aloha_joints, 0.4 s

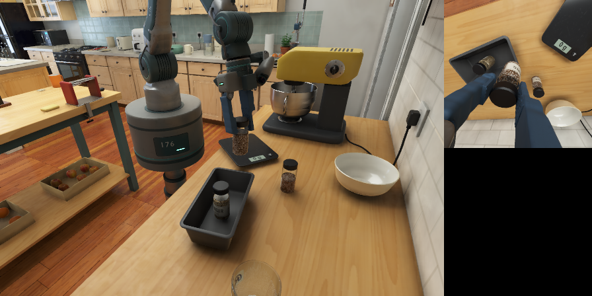R joints -21 18 114 -3 33 6, 535 184 213, 25 7 -97, -30 96 -1, 41. Torso joints 287. Camera 1089 -58 491, -83 25 -50, 31 95 -3
[-0.362, 0.319, 1.986, -0.046, 0.572, 0.096, 0.46, 0.287]

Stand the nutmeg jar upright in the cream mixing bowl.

[-0.484, 0.467, 1.776, 0.017, 0.629, -0.061, 0.35, 0.287]
